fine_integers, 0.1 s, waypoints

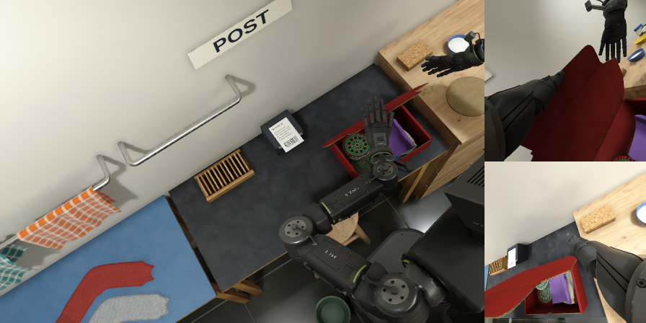R 417 -395 244, 10 93 -36, 66 -33 -68, 25, tips 47 87 62, 23 121 81, 4 129 85, -15 122 82, -34 104 70. L 433 -163 237, 51 -35 -79, -55 57 -61, 25, tips 47 -87 62, 23 -120 82, 4 -129 85, -15 -122 82, -33 -103 72. Base. Camera 138 340 1502, 38 -10 -92, -67 -72 -19
41747,-39464,24382,-18764,-6319,-5770,2472,4664,8731,6247,2274,12068,8124,370,12858,8532,-1479,12172,8155,-3370,10434,7044,43289,-16316,23745,-10495,24653,-7869,2501,4713,-8680,6232,2254,-11961,8206,401,-12922,8541,-1488,-12163,8198,-3342,-10277,7151,0,0,0

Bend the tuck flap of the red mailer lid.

41769,-39474,24378,-18759,-6459,-5762,2437,4659,8703,6244,2237,12002,8199,377,12860,8527,-1526,12135,8147,-3356,10433,7097,43366,-16349,23833,-10656,24935,-7623,2282,4517,-8780,6230,2196,-11793,8442,401,-12906,8512,-1496,-12154,8209,-3346,-10303,7074,23,-12,-7
